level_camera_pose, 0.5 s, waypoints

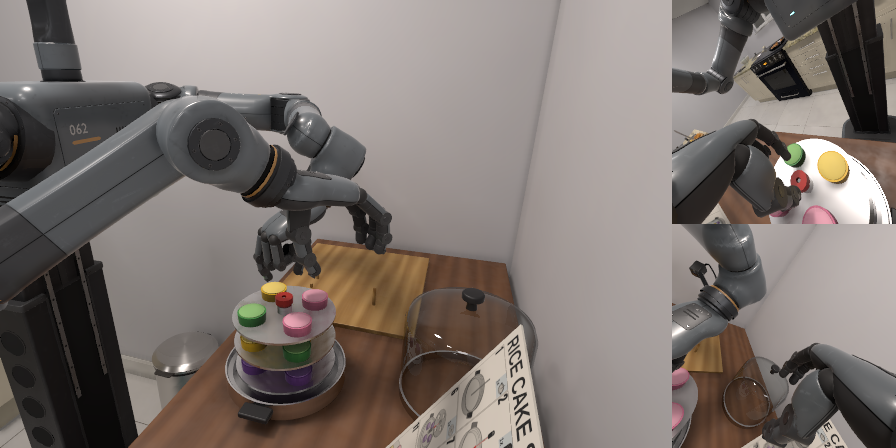R 7 211 463, 25 95 16, 82 -30 48, 63, tips 17 7 124, 27 87 125, 6 87 125, -16 86 121. L -86 324 623, 2 100 0, 85 -1 53, 22, tips 18 -20 123, 26 -73 125, 6 -45 70, -13 -41 62. Base. Camera 544, 0 35 94, 100 -1 0
R502553366525595516582470548063t500500500i500500500m500500500r500500500 L479581406502600500585499553022t500500500i500500500m500500500r500500500 B500500500

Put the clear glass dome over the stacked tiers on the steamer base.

R531552377516599506592483535059t500501500i500498500m500497500r500499500 L480571422494599490565512575022t499500500m500500504r500501505
